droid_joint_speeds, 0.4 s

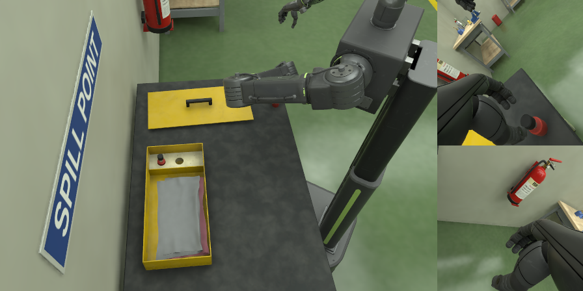R joints 101 90 -123 124 44 -50 62, 438 -380 222, 0 0 -100, 99 -15 0, 45, tips 12 10 105, 18 68 105, 3 68 106, -10 68 102, -23 70 91. L joints 69 12 -115 110 21 -55 72, 337 -108 101, 0 0 -100, -59 81 0, 36, tips 13 -15 105, 20 -63 105, 5 -63 106, -8 -34 55, -18 -32 50. Torso joints 894. Base. Camera 18 960 1152, 30 -52 -80, -87 -50 1

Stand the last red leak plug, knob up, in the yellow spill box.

[0.00, 0.00, 0.00, 0.00, 0.00, 0.00, 0.00, 0.45, 0.000, 0.000, 0.000, 0.000, 0.000, 0.000, 0.000, 0.000, 0.000, 0.000, 0.000, 0.000, 0.000, 0.000, 0.000, -0.16, -0.01, -0.04, -0.20, -0.15, 0.12, -0.01, 0.74, 0.000, -0.010, 0.000, 0.000, 0.014, 0.000, 0.002, 0.016, 0.000, 0.000, 0.000, 0.000, 0.000, 0.000, 0.000, 0.000, 0.000, 0.000, 0.000]
